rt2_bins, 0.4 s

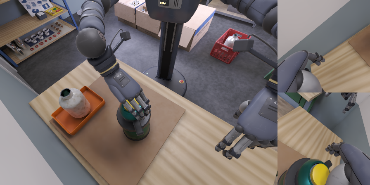R 697 14 286, 1 0 -100, 36 93 0, 96, tips 15 -21 119, 21 114 120, 4 114 121, -12 115 117, -28 112 97. L 731 301 343, 0 0 -100, -96 28 0, 94, tips 15 8 124, 24 -101 125, 6 -101 125, -10 -40 66, -21 -39 60. Base. Camera 901 138 701, -49 -23 -84, -35 94 -6

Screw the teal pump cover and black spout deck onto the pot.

0 128 127 99 128 130 128 13 128 140 133 128 115 133 128 116 132 128 116 132 128 118 135 128 128 128 128 128 128 6 128 128 128 128 128 128 128 128 128 128 128 128 128 128 128 128 128 128
